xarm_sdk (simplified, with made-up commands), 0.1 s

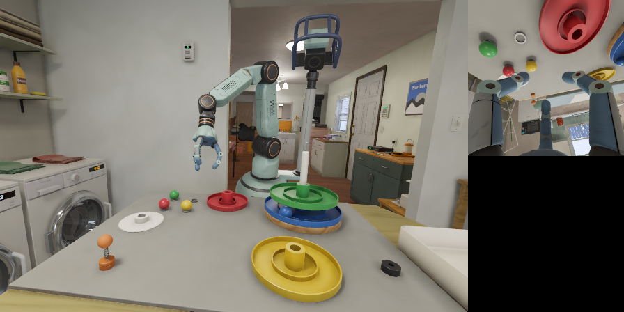R 378 -239 159, 50 7 -86, 54 75 38, 62, tips 0 -39 147, 34 19 146, -33 19 147. Base. Camera 1110 -45 321, -98 -11 -17, -12 99 2
arm.set_servo_cartesian([377.7, -239.4, 159.2, 156.2, 19.9, 136.0])
arm.set_gripper_position(369)
arm.move_thumb(0.0, -39.1, 146.9)
arm.move_index(33.8, 19.0, 146.4)
arm.move_middle(-33.5, 19.3, 146.6)
base.move(0.0, 0.0, 0.0)

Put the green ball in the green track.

arm.set_servo_cartesian([368.7, -288.0, 134.7, 159.2, 22.6, 137.2])
arm.set_gripper_position(371)
arm.move_thumb(0.0, -39.0, 146.5)
arm.move_index(34.0, 19.1, 146.4)
arm.move_middle(-33.7, 19.3, 146.6)
